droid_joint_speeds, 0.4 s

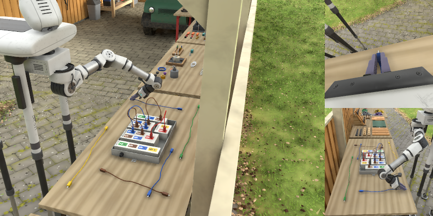R joints -80 100 129 72 82 106 -162, 436 490 36, -78 2 -62, 2 100 2, 12. Torso joints 683. Base. Camera 1152 -1315 1026, -24 84 -48, 96 28 2

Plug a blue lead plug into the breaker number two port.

[-0.26, 0.29, -0.29, 0.65, -0.02, -0.32, -0.04, 1.00, 0.000, 0.000, 0.000, 0.000]
